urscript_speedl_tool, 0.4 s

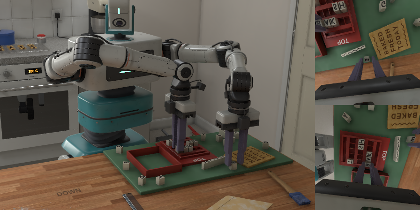R 84 624 1464, 0 100 0, 43 0 -90, 20. L 259 635 1380, 0 100 0, 92 0 38, 33. Base. Camera 677, 1 31 95, 100 -2 0

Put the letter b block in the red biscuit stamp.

speedl(in_tool([-0.001, 0.000, 0.016, 0.00, 0.00, 0.00]), a=5) # right
rq_move(186) # right
speedl(in_tool([0.001, 0.000, 0.010, 0.00, 0.00, 0.00]), a=5) # left
rq_move(218) # left
set_base([0.000, 0.000, 0.000])
